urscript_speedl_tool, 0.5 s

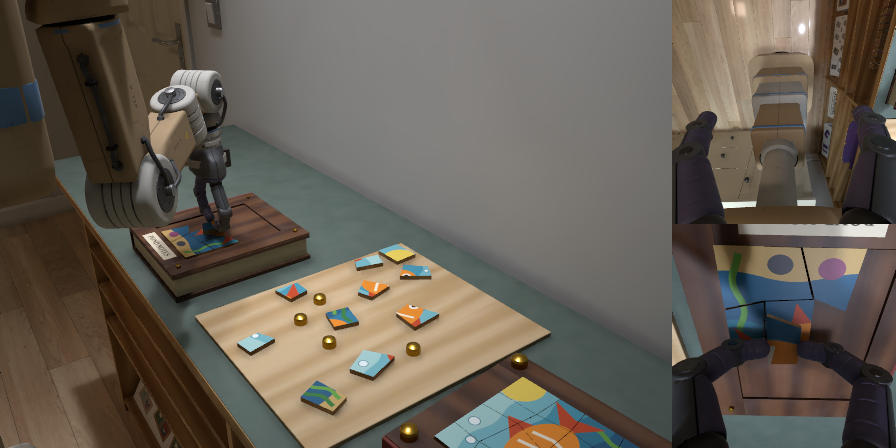R -224 481 994, 1 100 0, -53 1 85, 23, tips 0 -20 130, 0 19 131. L -635 221 789, 0 100 0, 84 0 55, 126, tips 0 75 146, 0 -74 147. Base. Camera 551, -1 44 90, 100 3 0

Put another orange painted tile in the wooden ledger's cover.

speedl(in_tool([0.024, 0.070, 0.000, 0.00, 0.00, 0.00]), a=5) # right
rq_move(239) # right
set_thumb([0.000, 0.000, 0.000]) # right
set_index([0.000, 0.000, 0.000]) # right
speedl(in_tool([0.001, 0.000, 0.000, 0.00, 0.00, 0.00]), a=5) # left
rq_move(0) # left
set_thumb([0.000, 0.000, 0.000]) # left
set_index([0.000, 0.000, 0.000]) # left
set_base([0.000, 0.000, 0.000])
